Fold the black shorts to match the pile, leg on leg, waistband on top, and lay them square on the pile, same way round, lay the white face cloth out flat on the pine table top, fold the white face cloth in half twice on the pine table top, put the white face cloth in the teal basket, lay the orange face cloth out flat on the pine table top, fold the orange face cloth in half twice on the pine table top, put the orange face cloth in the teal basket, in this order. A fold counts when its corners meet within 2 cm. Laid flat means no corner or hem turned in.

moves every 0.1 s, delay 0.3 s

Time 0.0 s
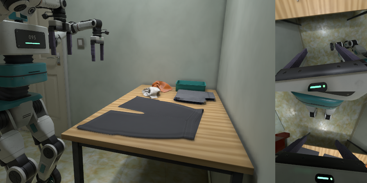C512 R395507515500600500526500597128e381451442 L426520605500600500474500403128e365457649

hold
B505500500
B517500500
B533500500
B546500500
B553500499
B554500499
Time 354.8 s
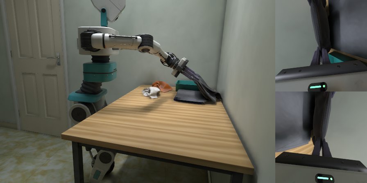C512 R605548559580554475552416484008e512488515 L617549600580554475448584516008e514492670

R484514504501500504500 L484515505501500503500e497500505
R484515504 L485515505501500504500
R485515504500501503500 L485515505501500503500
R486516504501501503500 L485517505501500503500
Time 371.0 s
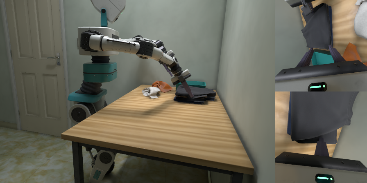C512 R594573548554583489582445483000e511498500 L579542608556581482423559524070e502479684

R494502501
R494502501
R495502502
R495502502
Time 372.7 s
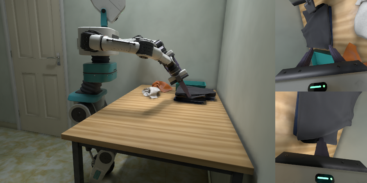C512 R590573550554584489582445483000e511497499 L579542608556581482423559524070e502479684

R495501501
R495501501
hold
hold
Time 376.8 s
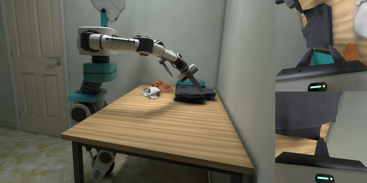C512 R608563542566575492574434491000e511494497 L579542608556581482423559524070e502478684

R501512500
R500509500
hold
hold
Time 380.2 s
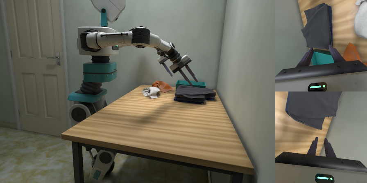C512 R589547531562578493578437492028e504483476 L579542608556581482423559524070e502478684

R468490481500500505504
R468491480500500504500e480491477
R467492480500500504505e478490477
R467494479500500504500e477496477
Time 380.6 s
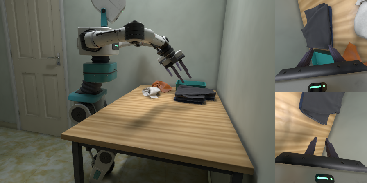C512 R575541524558581494581442491038e496479464 L579542608556581482423559524070e502478684

R468496479500500504503e477498479
R471497481500500503500
R475498485500500503500
R482500489500500503500
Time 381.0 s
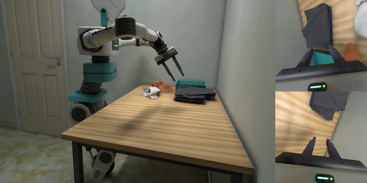C512 R561538515554584495584446492047e487476454 L579542608556581482423559524070e502478684

R488500492
R494500496
hold
hold
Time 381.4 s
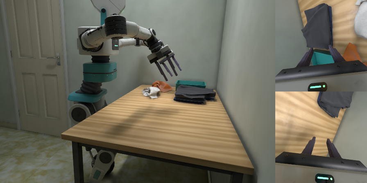C512 R550537508550586495586449492050e478476447 L579542608556581482423559524070e502478684

B500500499
R500500500 B500500493
B500500480
R500500499 L500500499 B500500465
B500500453
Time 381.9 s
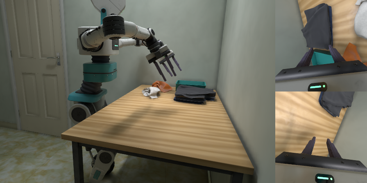C512 R548537507550586495586450492050e476476446 L579542608556581482423559524070e502478684

R499500499 L500500498 B500500443
R499500499 B500500434
B500500429
B500500428
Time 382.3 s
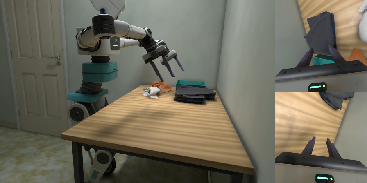C512 R542537496549587490585450483050e464476442 L582542593554581477426559531070e513478676

B500500429
B500500433
B500500440
B500500450
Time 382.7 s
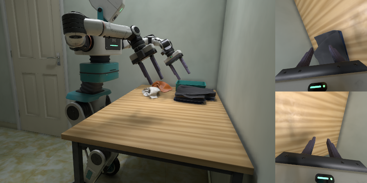C512 R523537474546586480579450466050e436477437 L583542561548581466434559546070e533478656

B500500462
R501500501 L501500501 B500500475
B500500489
R501500501 L501500502
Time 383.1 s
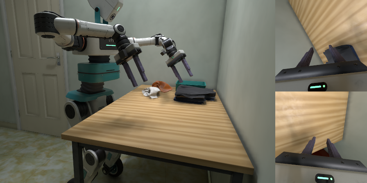C512 R503537458542586472572450452050e411477438 L578542532541581458443559558070e547478635

hold
hold
hold
L502500502499498501500
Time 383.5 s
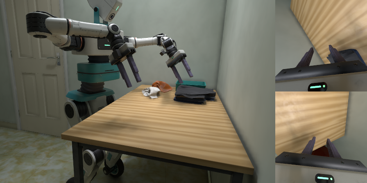C512 R498537455540586470570450449050e405476439 L576542526539581456446559560070e549478630

L506500505499496502496
L509500509498493502500
L512501512497490503491
L514501514496488504500
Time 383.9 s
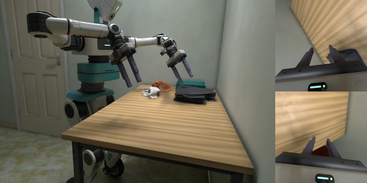C512 R498537455540587470570450449050e405476439 L577542527539581456444559558070e549479631

L517501516495486505494
L518501516495485505500
L518501516495485505495
L517501516495485505500
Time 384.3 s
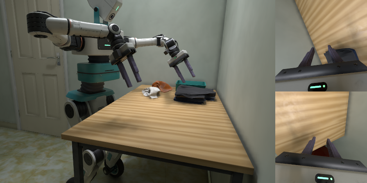C512 R498537455540587470570450449050e405476439 L583542532542581459433558546056e549480634

L517502516495485505495
L518502515495485505500
L518502515495486505495
L517502515495486505500e499500502
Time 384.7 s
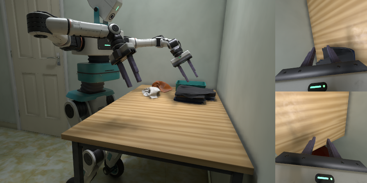C512 R498537455540587470570450449050e405476439 L591543539544581462420555524046e547481638

L517503514495485505495e499498502
L517503513495485505500
L517503513496486505495
L516503513496486505500
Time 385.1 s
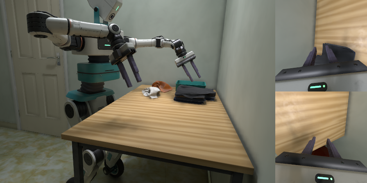C512 R498537455540586470570450449050e405476439 L598544545546582466413549502036e547482640

L516503512495485505496
L517503512495485505500
L517503512495485505496
L516504512495485504500
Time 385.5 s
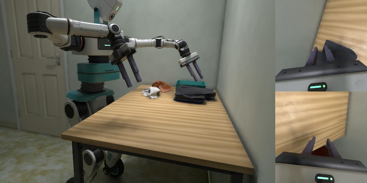C512 R498537455540586470570450449050e405477439 L606545551546584470412541479027e547483640

L517503511495486504496
L518503511494486503500
L517504512494485503496
L517505513495485503500
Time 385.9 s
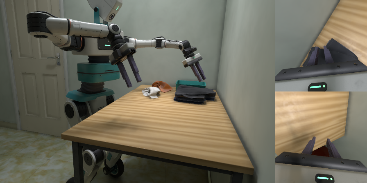C512 R498537455540586470570450449050e405477439 L613547556546585475416533456019e547484640

L518505511495485503497
L518506510494485503500e502498494
L517506510494485504497e502500494
L517506510494485503500e502503494
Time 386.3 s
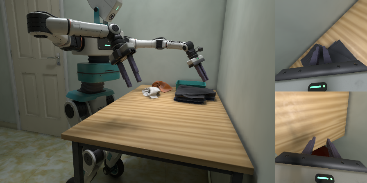C512 R498537455540586470570450449050e405477439 L621548561547585478427524436012e547485639

L516509510495485503500
L516510508495485503500
L515510507494485503492
L513512506494486503500
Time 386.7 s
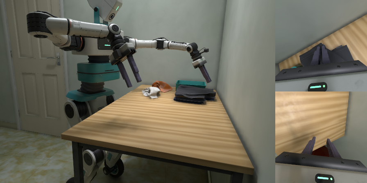C512 R498537455540587470570450449050e405476439 L629551566547586481443514419008e548486636

L512513505495486503500
L510516503496489502500
L508518501497494501500
L505517501
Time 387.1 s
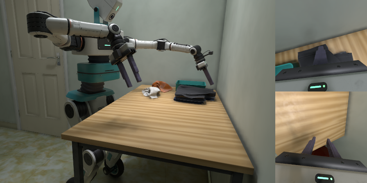C512 R498537455540586470570450449050e405476439 L635556568546587484462504408000e550488632

L503513501
L501509501
L501506500
L500505499
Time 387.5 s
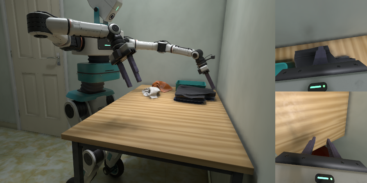C512 R498537455540587470570450449050e405476439 L638564569546588485469500405000e550492627

L500505500
L500506500
L500506500
L500504501
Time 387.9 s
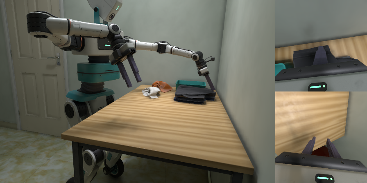C512 R498537455540587470570450449050e405476439 L638566569546587485469500405000e550493627

L501502504
L502502505
L502502505
L502502505
